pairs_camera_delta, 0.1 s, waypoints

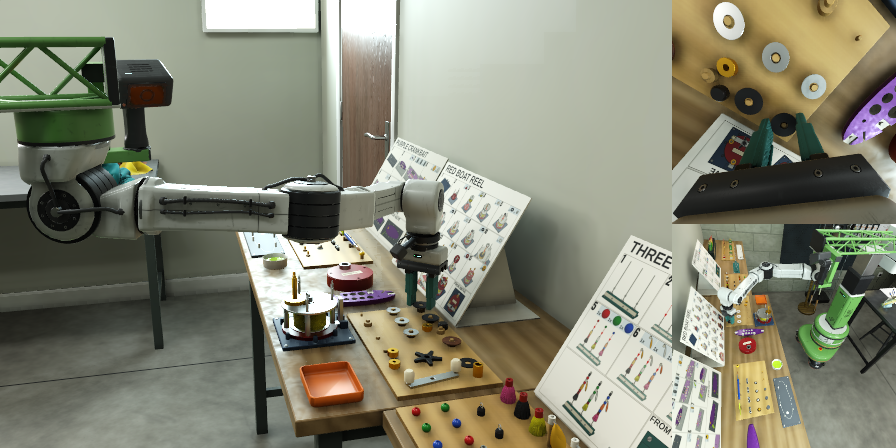R 182 164 1363, 1 96 27, -86 -13 50, 34. Base. Camera 564, -1 -96 -27

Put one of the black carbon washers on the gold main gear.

position x=-31 y=-43 z=-23 rotation rx=+0.0 ry=+0.4 rz=+0.0 grip=-33 | base forward=+0 left=+0 turn_left=+0.0
